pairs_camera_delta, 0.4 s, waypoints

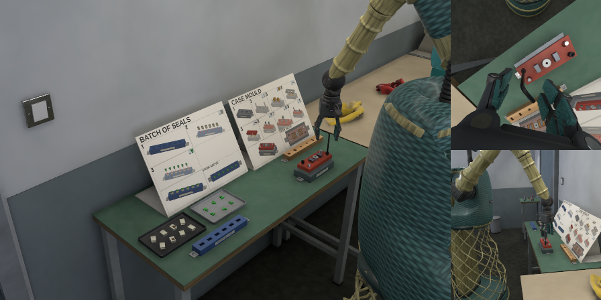R 402 -63 1921, -1 86 50, -100 -4 6, 60. Base. Camera 1058, 0 -86 -50

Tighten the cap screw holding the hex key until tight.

position x=+0 y=+0 z=+0 rotation rx=+0.1 ry=-38.9 rz=-22.6 grip=-30 | base forward=+0 left=+0 turn_left=+0.0
